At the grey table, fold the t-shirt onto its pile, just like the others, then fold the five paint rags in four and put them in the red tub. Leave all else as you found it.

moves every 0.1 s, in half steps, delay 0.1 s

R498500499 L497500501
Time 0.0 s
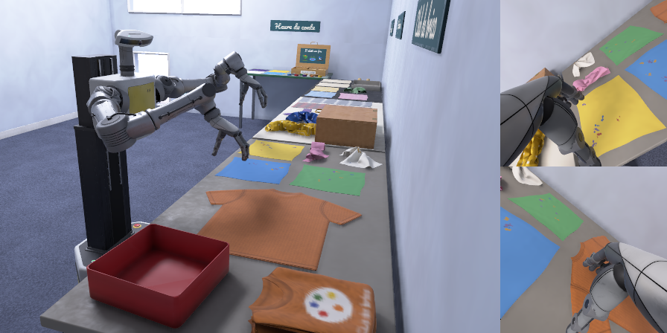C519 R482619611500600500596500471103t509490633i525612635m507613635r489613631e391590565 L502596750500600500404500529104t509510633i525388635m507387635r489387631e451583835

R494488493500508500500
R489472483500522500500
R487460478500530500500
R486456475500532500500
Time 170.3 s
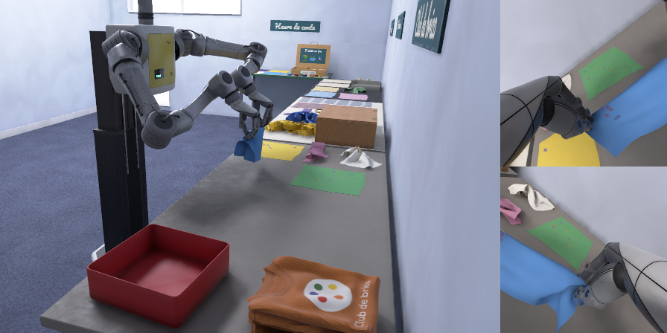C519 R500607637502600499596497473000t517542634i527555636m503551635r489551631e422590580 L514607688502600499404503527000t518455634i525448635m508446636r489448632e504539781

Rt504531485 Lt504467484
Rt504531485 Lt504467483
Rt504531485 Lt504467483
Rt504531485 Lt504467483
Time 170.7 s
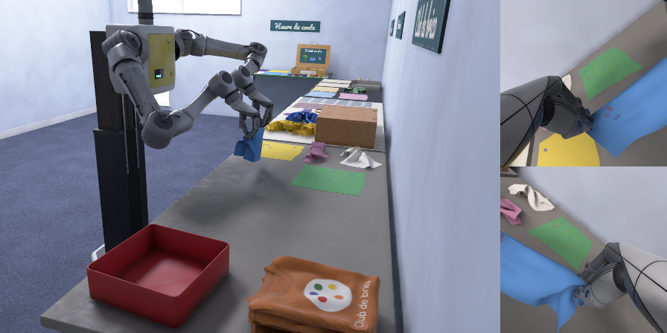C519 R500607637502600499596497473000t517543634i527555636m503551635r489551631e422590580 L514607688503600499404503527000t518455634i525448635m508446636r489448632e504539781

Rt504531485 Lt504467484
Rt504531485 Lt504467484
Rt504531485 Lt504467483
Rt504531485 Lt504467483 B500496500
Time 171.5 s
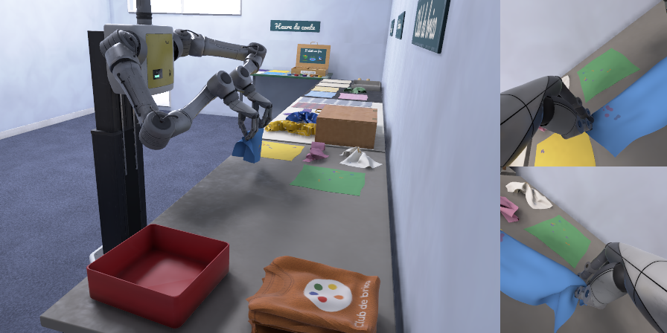C519 R498607632502600499596497473000t517543634i527555636m503551635r489551631e421590576 L513607683502600499404503527000t518455635i525448635m508446636r489448632e503539777

Rt504531485 Lt504467483 B500460499
Rt504531485 Lt504467483 B500454499
Rt504531485 Lt504467484 B500448499
Rt504531485 Lt504467484 B501443499
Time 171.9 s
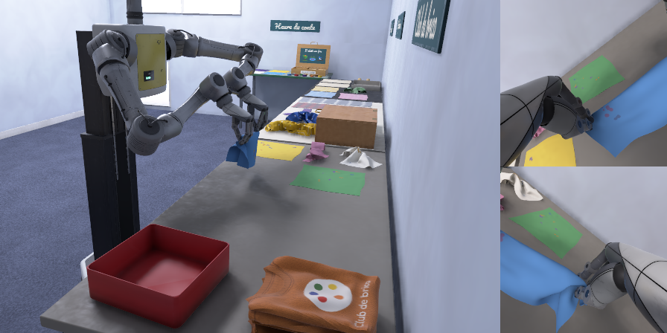C519 R492607612502600499596497472000t517542634i527555636m503551635r489551631e413590555 L506607663502600499404503528000t518455634i525448635m508446636r489448632e496539756

Rt504531485 Lt504467484 B501438499
Rt504531485 Lt504467483 B500434499
Rt504531485 Lt504467483 B500431498
Rt504531485 Lt504467483 B500429498
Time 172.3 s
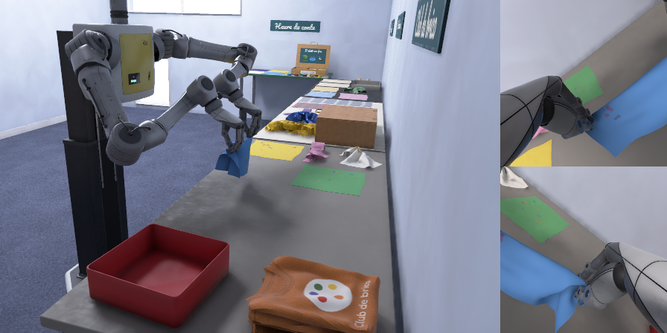C519 R483607585502600499596497472000t517542634i527555636m503551635r489551631e405590528 L498607635502600499404503528000t518455635i525448635m508446636r489448632e488539728

Rt504531485 Lt504467483 B500428499
Rt504531485 Lt504467484 B500427499
Rt504531485 Lt504467484 B500428498
Rt504531485 Lt504467483 B500429498
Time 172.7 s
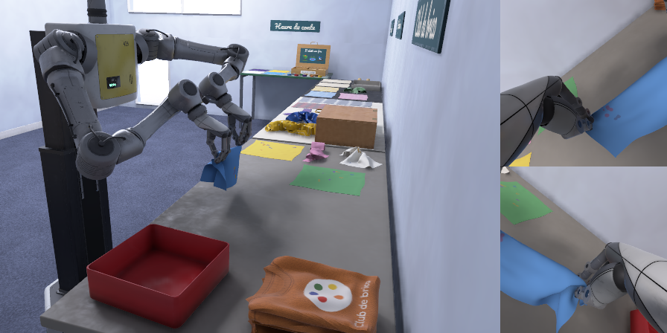C519 R473607554502600499596497472000t517542634i527555636m503551635r489551631e394590498 L488607605502600499404503529000t518455635i525448635m508446636r489448632e479539698

Rt504531485 Lt504467483 B500431499
Rt504531485 Lt504467483 B500434499
Rt504531485 Lt504467483 B500437498
Rt504531485 Lt504467484 B501441498
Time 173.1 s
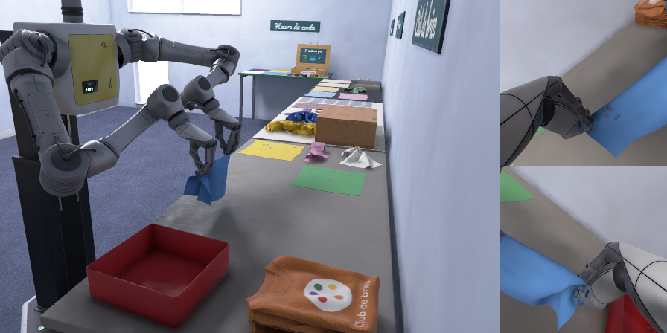C519 R465607530503600499596497471000t517542634i527555636m503551635r489551631e387590477 L480607580503600499404503529000t518455634i525448635m508446636r489448632e472539677

Rt504531485 Lt504467484 B501447499
Rt504531485 Lt504467483 B500452499
Rt504531485 Lt504467483 B500458499
Rt504531485 Lt504467483 B500465500
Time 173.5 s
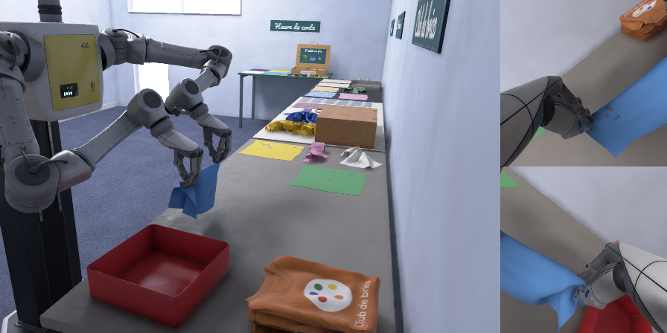C519 R457607508502600499596497471000t517542634i527555636m503551635r489551631e379590455 L473607558502600500404503529000t518455635i525448635m508446636r489448632e465539654

Rt504531485 Lt504467483 B500472500
Rt504531485 Lt504467483 B500480499
Rt504531485 Lt504467484 B500488499
Rt504531485 Lt504467484 B500495500
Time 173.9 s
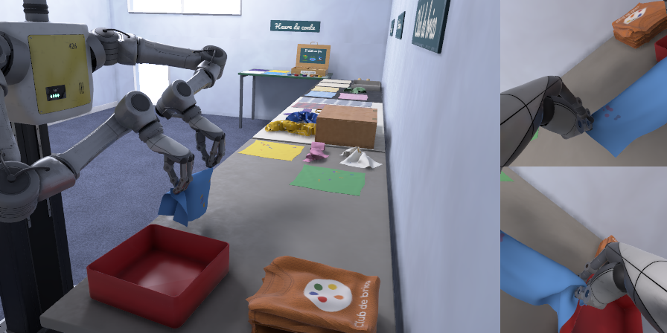C519 R453607497503600499596497471000t517542634i527555636m503551635r489551631e375590442 L469607547503600500405503530000t518455634i525448635m508446636r489448632e461539641

Rt504531485 Lt504467483
Rt504531485 Lt504467483
Rt504531485 Lt504467483
Rt504531485 Lt504467483
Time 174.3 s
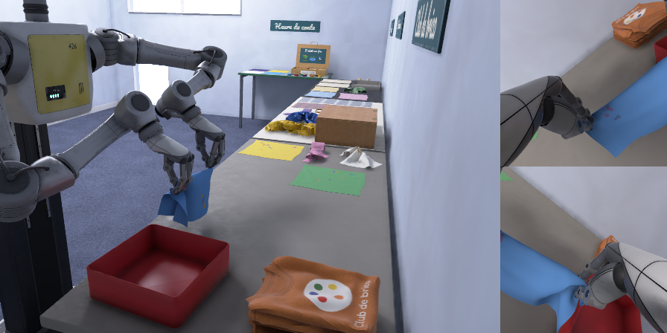C519 R454607497502600499596497471000t517543634i527555636m503551635r489551631e375590442 L469607548502600499404503529000t518455634i525448635m508446636r489448632e461539641

Rt504531485 Lt504467483
Rt504531485 Lt504467484
Rt504531485 Lt504467484
Rt504531485 Lt504467483
